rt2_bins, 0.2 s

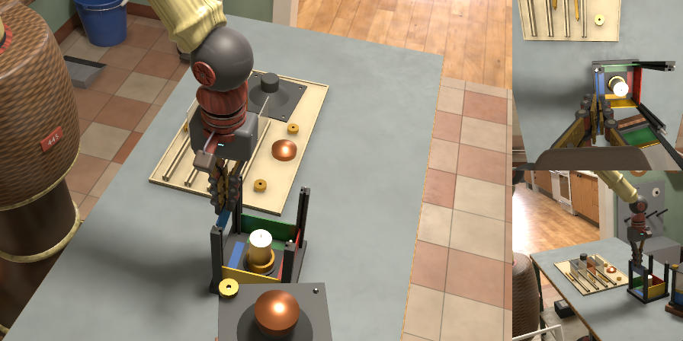R 662 -52 177, 1 0 -100, 97 23 1, 2. Base. Camera 977 -569 881, -31 62 -72, 88 47 2

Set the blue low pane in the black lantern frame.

0 128 128 99 128 128 128 255 128 128 128
